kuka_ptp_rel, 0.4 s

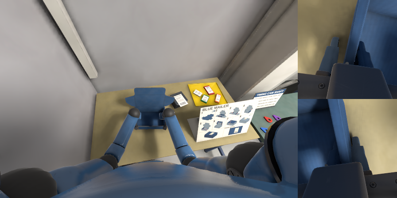R joints -8 -2 89 -4 -70 14, 488 -175 882, 31 -3 -95, -9 -100 0, 17. L joints -24 8 78 -11 -71 22, 513 66 883, 31 6 -95, -6 -99 -9, 30. Torso joints 845. Base. Head -6 56. Camera 99 -8 1759, 56 -6 -83, -10 -99 0

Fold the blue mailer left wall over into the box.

R: PTP_REL {A1 -0.01, A2 -0.87, A3 10.48, A4 0.16, A5 -9.52, A6 -0.73}
R: GRIP(30.4)
L: PTP_REL {A1 -0.10, A2 -1.32, A3 11.39, A4 0.48, A5 -9.79, A6 -1.96}
